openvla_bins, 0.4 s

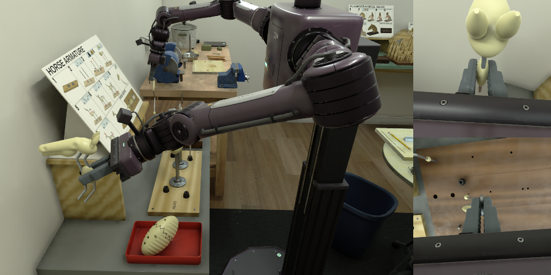R -259 -282 1482, -27 85 44, 3 -46 89, 4. L -261 83 685, -89 46 0, -25 -47 84, 14. Base. Camera 705, 2 -87 -49

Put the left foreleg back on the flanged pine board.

133 110 118 128 128 128 0 128 128 128 128 128 128 0 128 128 128
